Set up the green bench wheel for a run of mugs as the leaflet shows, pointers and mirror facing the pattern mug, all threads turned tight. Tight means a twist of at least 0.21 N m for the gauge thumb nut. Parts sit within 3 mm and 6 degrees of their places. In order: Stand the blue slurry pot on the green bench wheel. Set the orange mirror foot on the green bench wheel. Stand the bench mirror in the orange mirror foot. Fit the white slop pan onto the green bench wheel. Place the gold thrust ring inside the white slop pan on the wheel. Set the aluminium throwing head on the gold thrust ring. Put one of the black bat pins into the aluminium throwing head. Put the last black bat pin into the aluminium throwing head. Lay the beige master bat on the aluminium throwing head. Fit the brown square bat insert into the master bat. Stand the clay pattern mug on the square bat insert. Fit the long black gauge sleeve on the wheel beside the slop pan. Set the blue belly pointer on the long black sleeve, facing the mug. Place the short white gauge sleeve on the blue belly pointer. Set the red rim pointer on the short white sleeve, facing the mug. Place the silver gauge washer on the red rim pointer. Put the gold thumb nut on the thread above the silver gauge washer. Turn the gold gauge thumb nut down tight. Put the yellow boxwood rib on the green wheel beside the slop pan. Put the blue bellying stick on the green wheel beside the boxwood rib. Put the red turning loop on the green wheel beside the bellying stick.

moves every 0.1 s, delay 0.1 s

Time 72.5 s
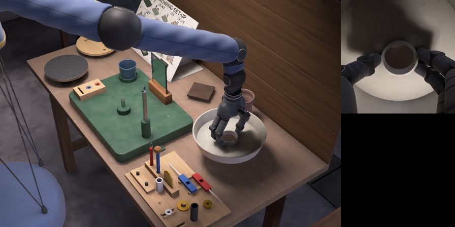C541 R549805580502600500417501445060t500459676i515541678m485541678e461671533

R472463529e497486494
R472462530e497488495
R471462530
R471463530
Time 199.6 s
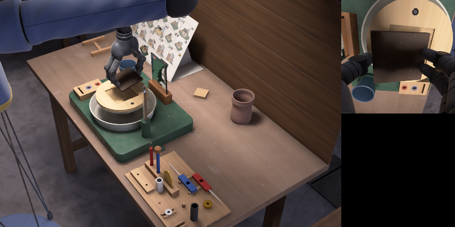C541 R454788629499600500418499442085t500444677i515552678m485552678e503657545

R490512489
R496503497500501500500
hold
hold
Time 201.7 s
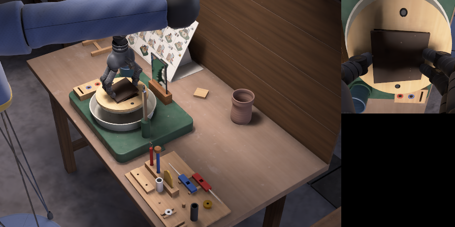C541 R452795627498600499418498443085t500444677i515552678m485552678e503662545

hold
R498500500
R497499499
hold
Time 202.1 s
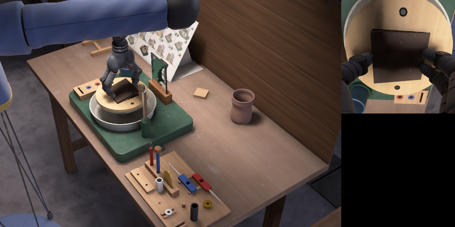C541 R452796626498600499418498443085t500444677i515552678m485552678e503663545

hold
hold
R498499500t500505500i500495500m500496500
Rt500499500i500500499m500500499
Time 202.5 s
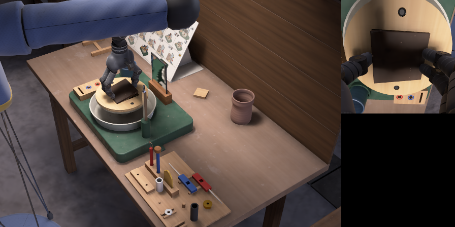C541 R452796626499600500417499444085t500444677i515552678m485552678e503663545

Rt500498500i500502500m500502500
Rt500497500i500503500m500503500
Rt500497500i500505500m500505500
Rt500496500i500507500m500507500
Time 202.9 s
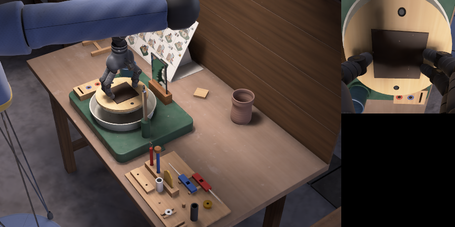C541 R452796626498600500418498443091t500441677i515554678m485554678e503663545

hold
hold
hold
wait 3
R513494496500498500500t500497500i500504500m500504500e502491489
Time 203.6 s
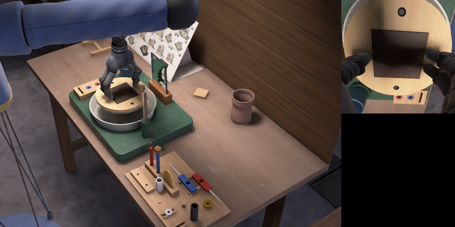C541 R452796626498600499418498443099t500438677i515560678m485560678e503663545

R528489491500496500500e504485477
R540484487500494500500i500503500m500503500e505485467
R545483485500492500500e504488465
R548483485500492499500e503485467
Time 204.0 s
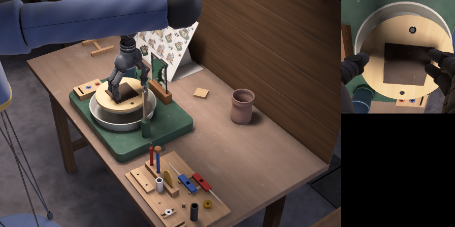C541 R465791622498600499422498438105t500436677i515563678m485563678e505656533

R548484487500492499500
R548486489500492499500
R550488491500492499500
R551491494500493499500
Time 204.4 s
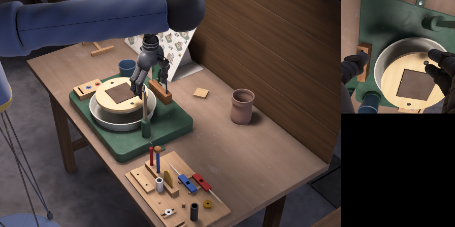C541 R490785616499600500431499427105t500436677i515563678m485563678e505651522

R552493496500493499500e499493493
R552496499500492499500
R552497501500492499500
R552498501500492499500
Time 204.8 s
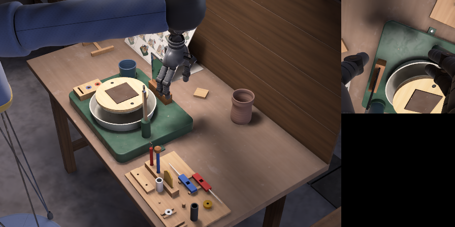C541 R510783615499600499439499421105t500436677i515563678m485563678e505648520

R552498501500492499500
R552499501501493499500e500501511
R552499502501493498500
R552498501500492498500
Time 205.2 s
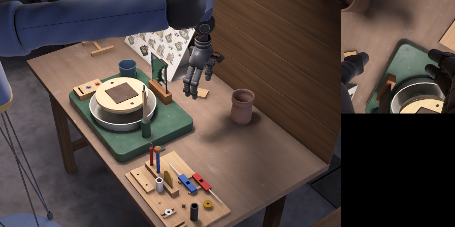C541 R537783615499600500450499413105t500435677i515563678m485563678e505648524

R551500503500492499500
R551504507501492499500e499517528
R549510512501492498500e499529532
R543518519500491498500e496532545
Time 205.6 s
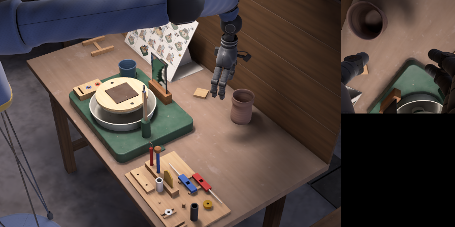C541 R557785617499600500460499408105t500435677i515563678m485563678e504654535

R535524523500491498500
R525524525500493498500
R516520521501495498500e491537538
R506511512e495528520
